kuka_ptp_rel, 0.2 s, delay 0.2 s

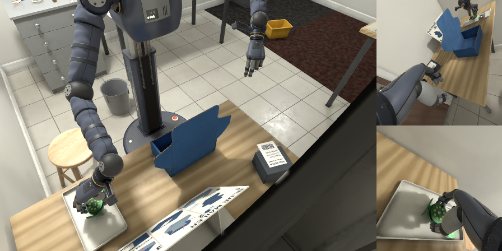R joints 36 36 -27 54 8 -92 106, 532 -546 828, 0 0 -100, -29 -96 0, 51, tips 15 13 124, 24 79 125, 7 80 125, -10 42 57, -22 42 51. L joints 55 86 -78 123 83 -26 -11, 433 271 994, 13 -12 -98, -70 70 -18, 32, tips 15 -24 124, 24 -70 125, 6 -70 125, -10 -40 66, -21 -39 59. Torso joints 789. Base. Camera 991 -485 1665, -52 39 -76, 59 81 1

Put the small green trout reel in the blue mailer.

R: PTP_REL {A1 -0.10, A2 0.17, A3 0.10, A4 0.48, A5 0.07, A6 -0.32, A7 -0.04}
R: GRIP(36.7)
L: PTP_REL {A1 -0.01, A2 0.06, A3 -0.01, A4 0.06, A5 -0.03, A6 0.04, A7 0.02}
L: GRIP(31.9)
